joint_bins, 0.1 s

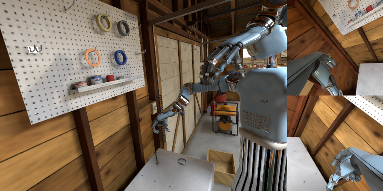R joints 58 64 -62 111 -143 81 -95, 559 -242 395, -8 1 -100, 92 -39 -8, 62, tips 16 43 128, 26 121 127, 6 122 127, -9 63 71, -21 61 63. L joints 98 79 -44 111 84 -96 54, 470 192 770, 0 0 -100, -100 0 0, 108, tips 16 -23 126, 25 -155 127, 6 -155 127, -11 -156 122, -28 -156 103. Torso joints 699. Camera 798 557 834, -17 -96 -21, -97 20 -12

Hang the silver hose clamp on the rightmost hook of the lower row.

121 125 124 126 121 133 140 98 128 131 128 128 128 128 128 128 128 128 128 128 128 128 128 128 128 128 128 128 128 128 255 128 128 128 128 128 128 128 128 128 128 128 128 128 128 128 128
